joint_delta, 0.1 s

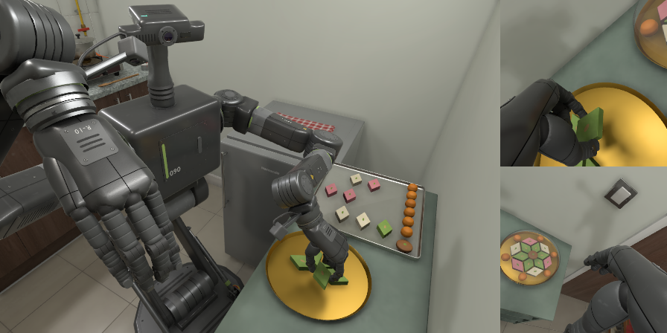R joints 121 55 -60 94 -94 113 -144, 424 -323 398, 0 0 -100, 100 0 0, 96, tips 15 -12 123, 21 106 124, 4 106 125, -13 107 122, -28 104 102. L joints 80 19 -75 100 42 -99 81, 522 28 55, 0 1 -100, -99 -17 0, 19, tips 15 -22 125, 15 -69 126, 6 -44 66, -10 -41 60, -21 -40 54. Torso joints 277. Base. Camera 669 -420 655, -53 63 -57, 76 66 2

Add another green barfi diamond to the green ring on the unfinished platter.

R500499500500500500501500 L497497501501495500509485t500492498i501508499m500500500r500500500l501500501 B500500500
